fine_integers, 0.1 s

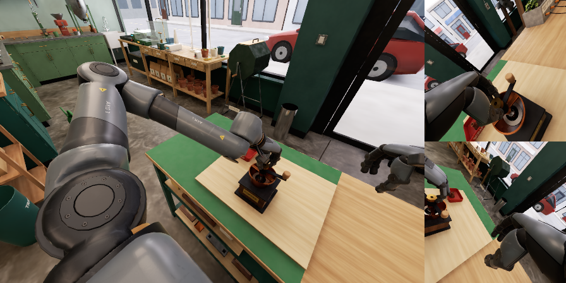R 568 -99 1137, 0 -1 -100, 90 44 -1, 42, tips 17 18 124, 26 75 125, 6 76 125, -13 40 67. L 526 158 1026, 2 1 -100, -91 41 -2, 21, tips 17 -28 123, 25 -66 124, 6 -65 124, -14 -43 56. Camera 114 55 1469, 57 50 -66, 66 -75 0
56785,-9944,113672,16626,26619,-131,4150,1677,1754,12381,2612,7544,12514,560,7565,12477,-1309,4011,6671,52645,15804,102630,-16989,26148,-119,2119,1653,-2797,12318,2525,-6600,12437,560,-6533,12430,-1360,-4318,5606

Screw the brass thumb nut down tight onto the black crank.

56801,-9925,113663,16632,26615,-133,4187,1688,1763,12383,2624,7537,12517,560,7583,12482,-1313,4010,6681,52716,15858,102114,-17086,26293,-157,614,1877,-4439,11846,2429,-5648,12162,560,-5667,12122,-1340,-4328,5609
